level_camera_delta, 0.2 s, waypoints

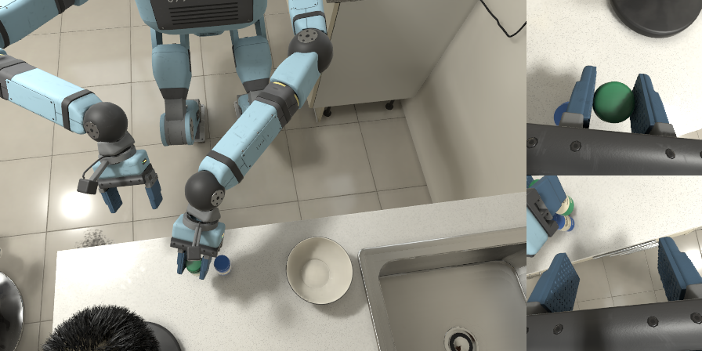R -242 786 270, 19 75 -63, -97 23 -3, 80. L -122 841 147, -17 67 -72, -97 0 23, 36. Camera 965, 2 92 39, 100 -3 0

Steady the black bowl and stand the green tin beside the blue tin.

R464495516505499502500 L469525500500497500492
